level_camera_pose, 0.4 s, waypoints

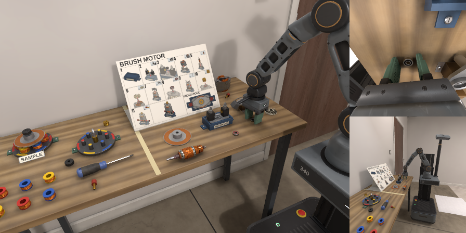R 300 619 885, 1 100 -1, -54 1 84, 40. Base. Camera 634, -3 56 83, 100 6 0
R575655471501600499446501584040 B500500500

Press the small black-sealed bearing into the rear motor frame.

R575655471501600499446501584000
